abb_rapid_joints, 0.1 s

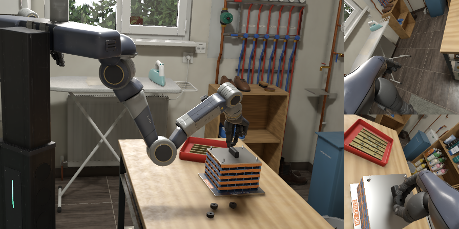R joints 64 35 -21 92 38 -96 -34, 442 -472 180, -2 0 -100, 100 8 -2, 19, tips 15 29 124, 24 62 125, 6 63 125, -10 43 56, -22 42 51. L joints -94 -66 144 125 79 -113 18, 336 357 363, 0 0 -100, -100 0 0, 96, tips 15 12 123, 21 -106 124, 4 -106 125, -13 -107 122, -28 -104 102. Torso joints 658. Base. Camera -1060 -1127 746, 82 50 -28, 54 -84 6
T_ROB_R: MoveAbsJ [63.7,35.4,-20.8,92.0,38.4,-96.1,-34.3], vmax, fine, tool0;
T_ROB_R: g_MoveTo 18.5;
T_ROB_R: Set_thumb [14.8,28.6,124.1];
T_ROB_R: Set_index [23.7,61.6,125.3];
T_ROB_R: Set_middle [6.4,62.6,125.3];
T_ROB_R: Set_ring [-10.0,43.3,55.7];
T_ROB_R: Set_little [-21.9,42.1,51.0];
T_ROB_L: MoveAbsJ [-94.5,-66.2,143.7,124.7,79.0,-112.8,18.5], vmax, fine, tool0;
T_ROB_L: g_MoveTo 96.0;
T_ROB_L: Set_thumb [15.0,12.0,123.1];
T_ROB_L: Set_index [21.1,-105.7,124.2];
T_ROB_L: Set_middle [4.0,-106.2,125.3];
T_ROB_L: Set_ring [-12.5,-106.9,121.5];
T_ROB_L: Set_little [-28.1,-104.4,102.2];
Set_torso [657.5];
Set_base [0.0,0.0,0.0];

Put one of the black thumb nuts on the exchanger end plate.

T_ROB_R: MoveAbsJ [57.3,46.1,-21.4,73.5,46.3,-92.1,-46.1], vmax, fine, tool0;
T_ROB_R: g_MoveTo 3.7;
T_ROB_R: Set_thumb [15.9,39.7,121.6];
T_ROB_R: Set_index [22.8,56.0,123.6];
T_ROB_R: Set_middle [6.2,57.6,123.4];
T_ROB_R: Set_ring [-10.3,42.7,55.7];
T_ROB_R: Set_little [-21.3,41.3,51.2];
T_ROB_L: MoveAbsJ [-94.5,-66.2,143.7,124.7,79.1,-112.8,18.5], vmax, fine, tool0;
Set_base [-0.1,-0.2,0.0];
